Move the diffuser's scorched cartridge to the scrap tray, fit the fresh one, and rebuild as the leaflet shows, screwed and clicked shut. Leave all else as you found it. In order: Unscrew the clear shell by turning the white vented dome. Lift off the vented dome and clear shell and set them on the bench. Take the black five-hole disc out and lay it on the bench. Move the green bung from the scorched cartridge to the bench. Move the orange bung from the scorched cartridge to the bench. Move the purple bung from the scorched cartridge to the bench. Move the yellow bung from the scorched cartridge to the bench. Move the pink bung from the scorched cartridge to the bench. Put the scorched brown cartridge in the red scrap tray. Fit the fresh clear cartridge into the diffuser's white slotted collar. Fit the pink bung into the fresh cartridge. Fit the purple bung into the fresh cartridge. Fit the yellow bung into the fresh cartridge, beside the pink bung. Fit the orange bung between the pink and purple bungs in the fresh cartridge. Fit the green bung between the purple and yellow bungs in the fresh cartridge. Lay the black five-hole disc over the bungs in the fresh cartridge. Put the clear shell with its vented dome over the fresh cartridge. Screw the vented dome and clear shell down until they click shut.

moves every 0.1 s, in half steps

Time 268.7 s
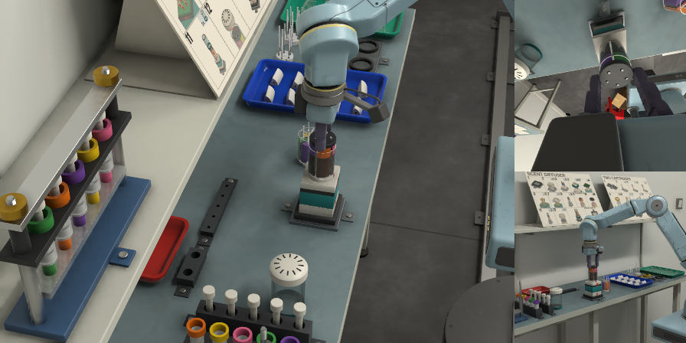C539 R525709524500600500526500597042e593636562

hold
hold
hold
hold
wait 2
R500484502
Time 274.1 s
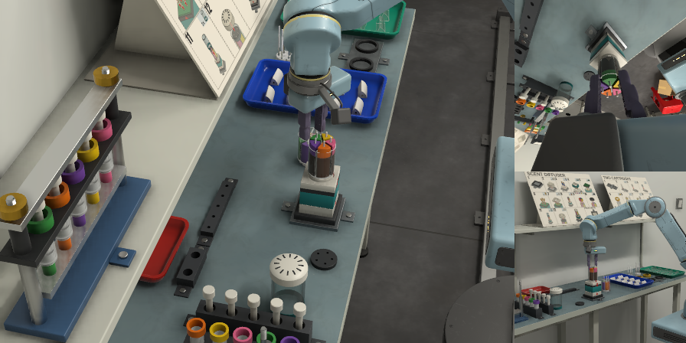C539 R520710532500600500576500565024e592636560

R504514500502500500500
hold
hold
hold
R500500500500500500494
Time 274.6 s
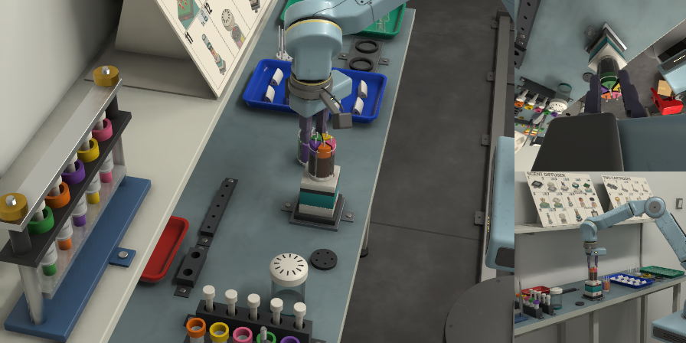C539 R520711532500600501576500565024e592637560

hold
hold
R500500500500500500496
hold
hold
hold
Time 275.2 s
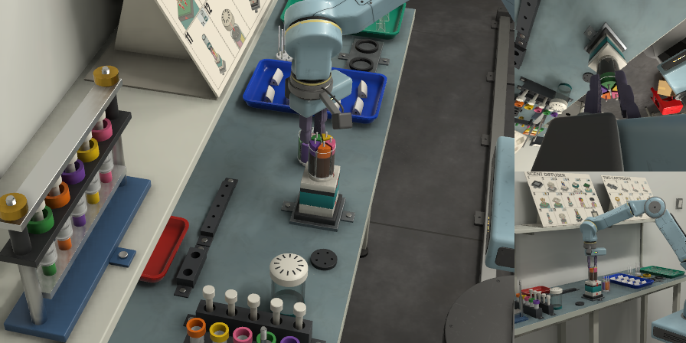C539 R520711532500600501576500566020e592637560

R500484500
R500464500
R500448500
R502446504500498498500
R518454531500488500500
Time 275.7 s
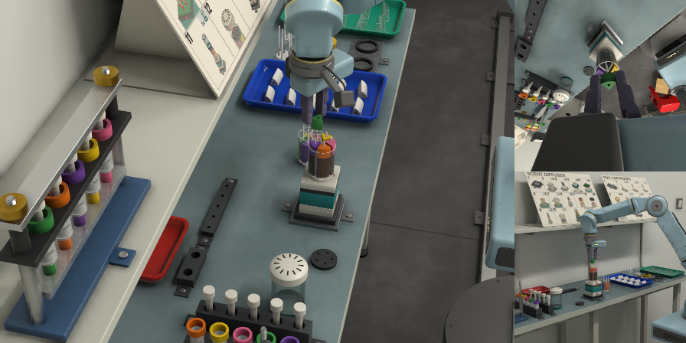C539 R521700532500600501574499567020e594635560

R535474559500478500500
R544518571500472500500
R541562567500468498500
R539586559500466498500e515490535
R536594555500468500500
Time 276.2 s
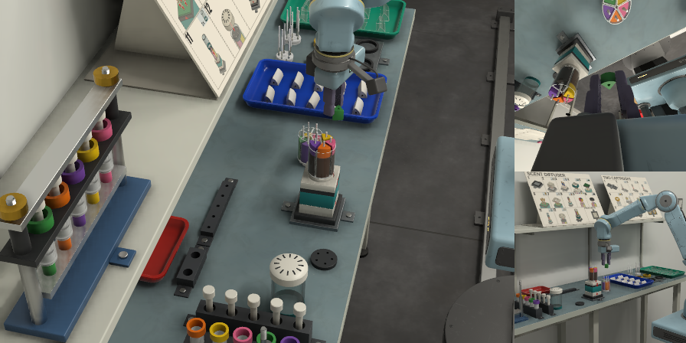C539 R532712550500600500553499585020e603630569

R534598551500470500500
R534596549500470500500
R532592550500470500500
R530586544500474500500
R522570530500482500500
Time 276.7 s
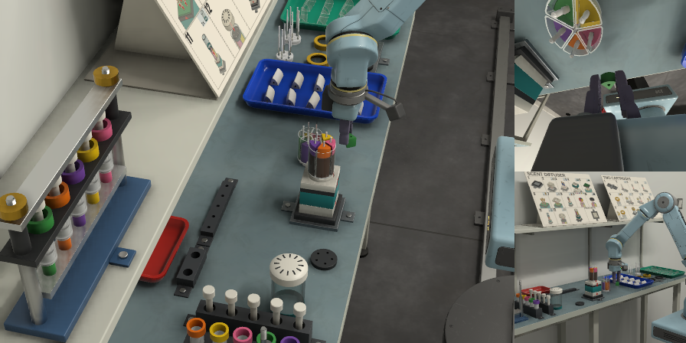C539 R540737563501600500529500596020e599632576

R511552515502490500500
R504538504
R500532500
R500516500
hold
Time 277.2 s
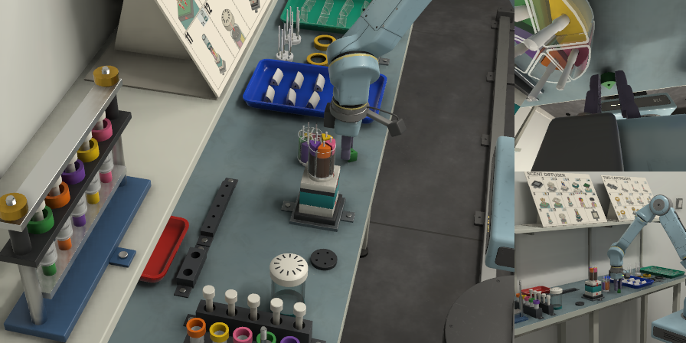C539 R541745564501600501526499597020e594635576

R500500500
hold
hold
hold
R500500500500500500510
R500500500500500500504
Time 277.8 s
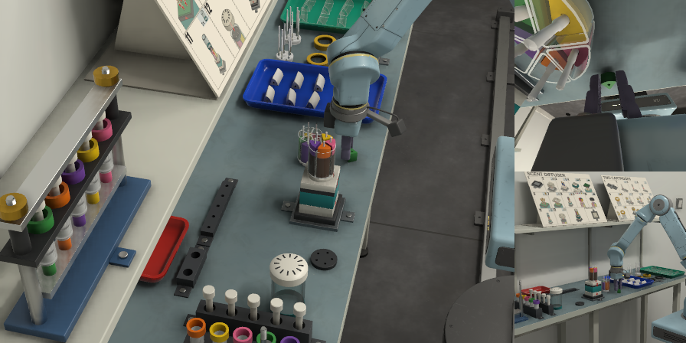C539 R541745564501600501526499597025e594635576

R500490500
R496472498
R495448490500484500500
R494422478498456500500
R493408460498430500500
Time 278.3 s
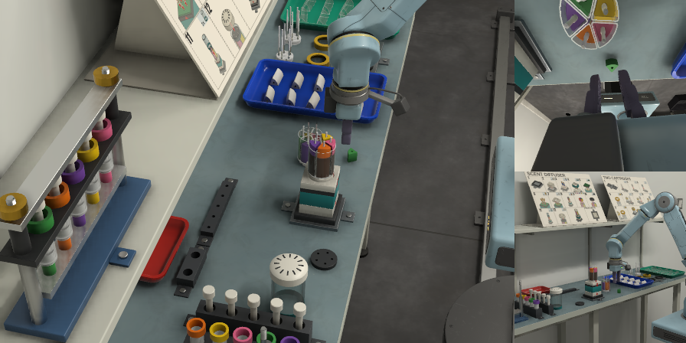C539 R540732560500600500504500600024e600631577

R485406439500412500500
R482412423500402500500
R481412417500398500500
R482416419500398500500
R480420419500396500500
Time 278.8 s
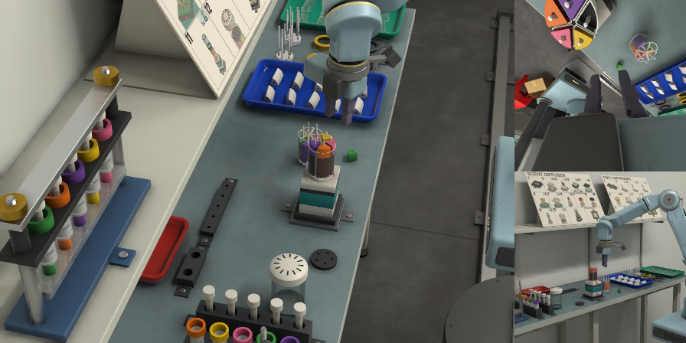C539 R535708540500600501423499564024e604629574

R480440419500394498500
R478474420500394498500
R477508432498410500500
R484534455498442500500
R492536477500470500500
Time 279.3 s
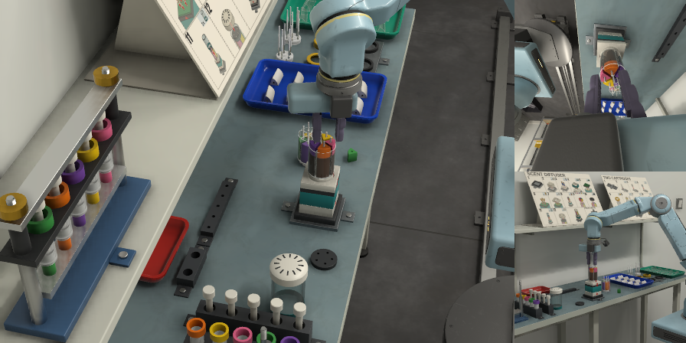C539 R530706523500600501400500493024e594635571

R497520492
hold
R500500502498500500500
hold
hold
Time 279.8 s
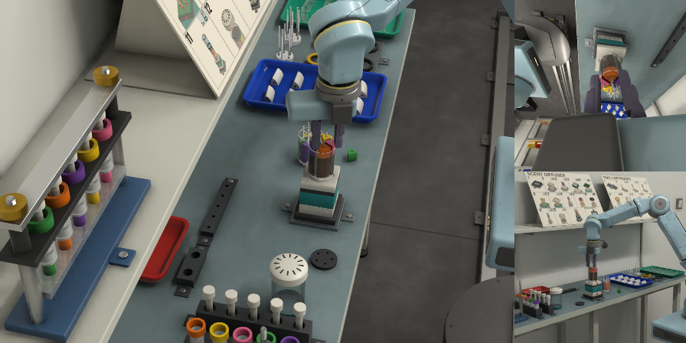C539 R530708523500600500400500491024e592636571

R498510500
R494518500
R494518502
R494512502500500502500
R496508502
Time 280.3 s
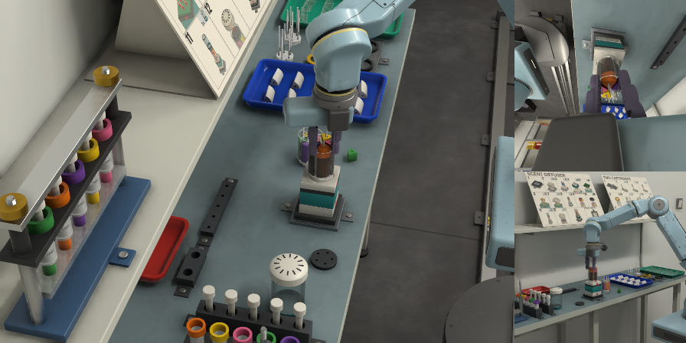C539 R529711523500600500400500491024e591637571

hold
hold
R500500500500500500494
hold
hold
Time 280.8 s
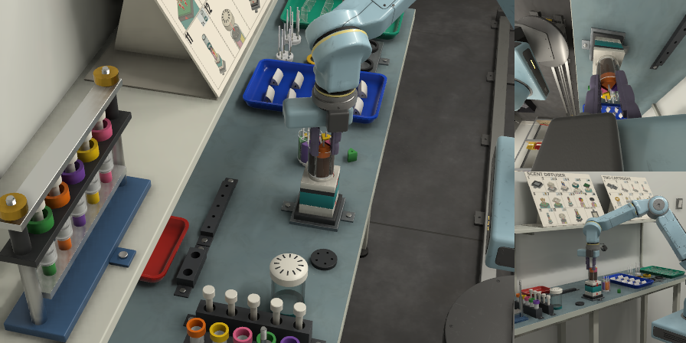C539 R529712523500600500400500491020e590637571

R500500500500500500496
hold
hold
R500482500
R500464500
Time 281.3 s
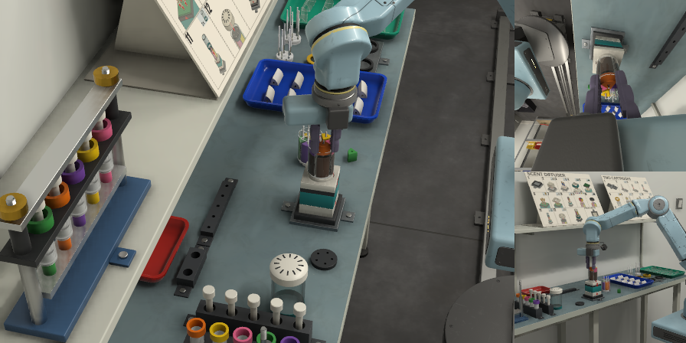C539 R529709523500600500400500491020e591636571

R500450500
R502446506500506500500
R511450533500532500500
R521468565500560500500
R525504584500582498500
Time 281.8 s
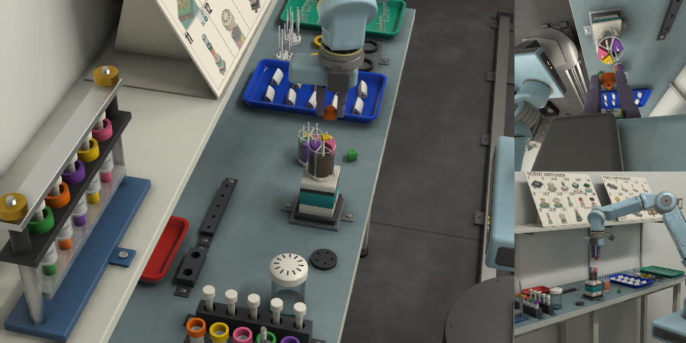C539 R532698533499600500402499522020e599631572

R523542588500594498500
R517568585500596500500
R516578579500590500500e512496519
R516584577500586500500e502502520
R516584577500584500500
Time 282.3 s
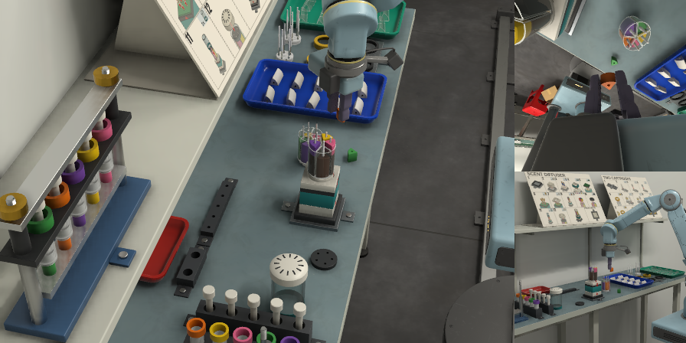C539 R536716553500600500446500584020e605629577

R518580575500582500500
R518580577500582500500
R520576575500578500500
R521570569502570500500
R516558545502546500500
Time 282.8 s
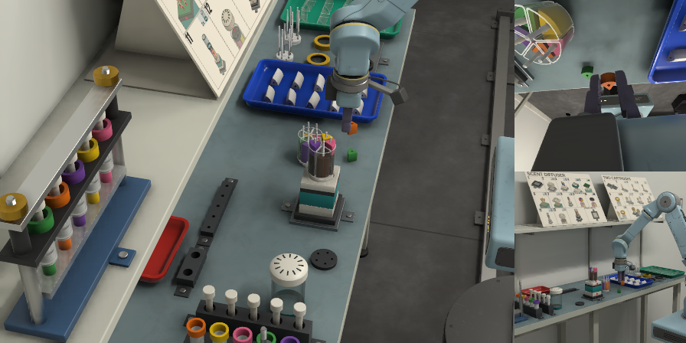C539 R542738574500600500520500598020e601631581

R508544521500522500500
R503536508500508500500
R500530502
R500518498
R500506500
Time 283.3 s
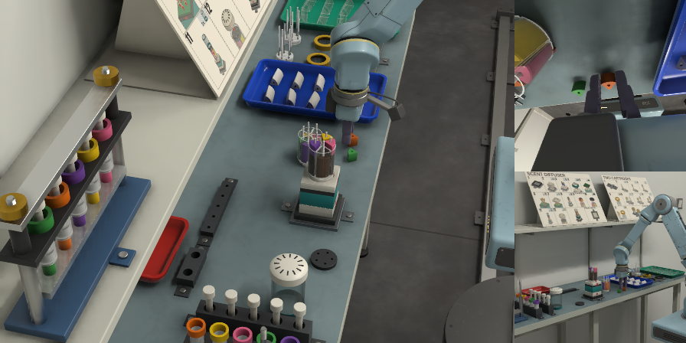C539 R542746576500600500526500597020e596634582

R500500500500500500500
hold
R500500500500500500510
R500500500500500500504
R500498500
R498482498
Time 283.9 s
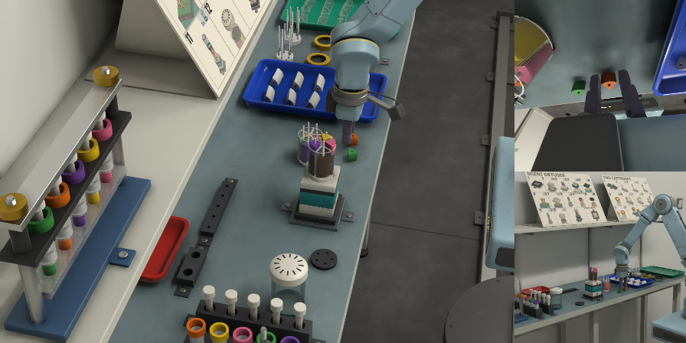C539 R542745576500600500526500596024e596634582

R494462494500498500500
R491440485500492500500
R488424469500484500500
R480420449500476500500
R473422432500472500500
